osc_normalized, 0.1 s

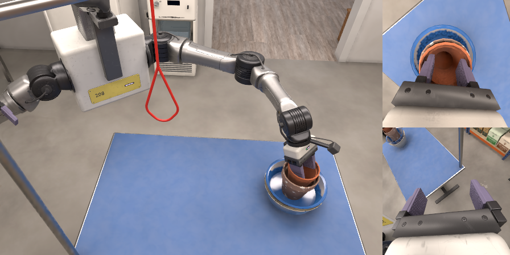R 310 -388 338, 73 38 -57, 42 -90 -6, 94. L 744 368 153, 43 8 -90, 18 -98 0, 48. Base. Camera 1053 -220 924, -60 35 -72, 51 86 0

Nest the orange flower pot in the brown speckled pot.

[0.000, 0.000, 0.000, 0.000, 0.000, 0.000, -1.00, -0.001, 0.001, -0.054, 0.000, 0.000, 0.000, -0.40, 0.000, 0.000, 0.000]
